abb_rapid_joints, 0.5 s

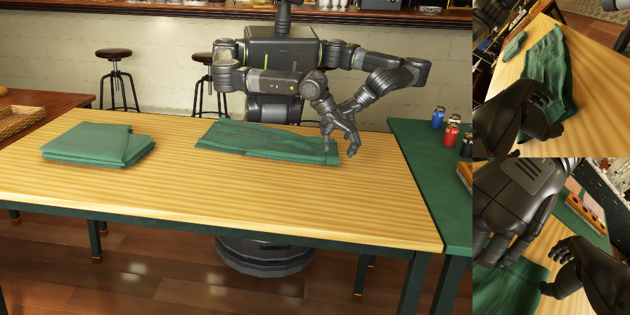R joints 99 6 -84 62 97 -61 -22, 596 99 832, -1 -4 -100, 26 96 -4, 51, tips 15 14 124, 21 79 125, 4 79 125, -12 80 122, -27 82 109. L joints 96 47 -83 97 120 -72 -60, 474 131 832, -1 -4 -100, 27 96 -4, 50, tips 15 -14 124, 21 -79 125, 4 -80 125, -12 -80 122, -28 -82 109. Torso joints 158. Base. Camera 1734 -326 1339, -90 9 -42, 8 100 2
T_ROB_R: MoveAbsJ [99.1,5.9,-84.0,61.9,97.2,-61.0,-22.1], vmax, fine, tool0;
T_ROB_R: g_MoveTo 50.5;
T_ROB_R: Set_thumb [15.3,13.9,123.9];
T_ROB_R: Set_index [20.8,79.5,125.3];
T_ROB_R: Set_middle [4.0,79.4,125.5];
T_ROB_R: Set_ring [-12.4,80.3,121.8];
T_ROB_R: Set_little [-27.2,81.5,108.9];
T_ROB_L: MoveAbsJ [96.3,47.3,-82.8,97.1,120.0,-72.1,-60.3], vmax, fine, tool0;
T_ROB_L: g_MoveTo 50.2;
T_ROB_L: Set_thumb [15.2,-14.4,124.5];
T_ROB_L: Set_index [20.6,-79.4,125.5];
T_ROB_L: Set_middle [4.3,-79.7,125.3];
T_ROB_L: Set_ring [-12.5,-80.1,121.8];
T_ROB_L: Set_little [-27.8,-81.8,109.2];
Set_torso [158.4];
Set_base [0.0,0.0,0.0];

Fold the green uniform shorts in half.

T_ROB_R: MoveAbsJ [96.6,6.1,-84.6,62.2,95.7,-59.1,-22.5], vmax, fine, tool0;
T_ROB_R: g_MoveTo 50.3;
T_ROB_R: Set_thumb [15.5,13.8,123.9];
T_ROB_R: Set_index [20.8,78.9,125.9];
T_ROB_R: Set_middle [4.1,79.3,125.9];
T_ROB_R: Set_ring [-12.4,80.1,121.8];
T_ROB_L: MoveAbsJ [93.9,47.4,-84.3,96.1,120.7,-69.2,-63.7], vmax, fine, tool0;
T_ROB_L: g_MoveTo 50.6;
T_ROB_L: Set_thumb [15.3,-13.6,124.5];
T_ROB_L: Set_index [20.6,-79.3,125.5];
T_ROB_L: Set_middle [4.3,-79.9,125.4];
T_ROB_L: Set_ring [-12.5,-80.6,121.8];
T_ROB_L: Set_little [-27.4,-81.5,109.1];
Set_base [0.1,0.0,0.0];
